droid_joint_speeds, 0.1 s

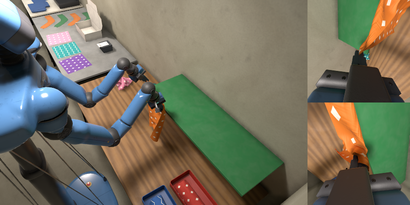R joints -14 30 99 -6 -105 -69, 639 -94 376, 41 0 -91, 90 -17 40, 6. L joints -15 29 112 -10 -101 -80, 647 105 458, 64 0 -77, -77 0 -64, 2. Torso joints 844. Base. Camera 118 -825 1348, 38 59 -72, 85 -52 2

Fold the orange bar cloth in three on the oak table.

[-0.02, -0.03, -0.01, -0.01, 0.04, 0.61, 1.00, 0.00, 0.00, 0.00, 0.00, 0.00, 0.00, 1.00, 0.000, 0.000, 0.000, 0.00]
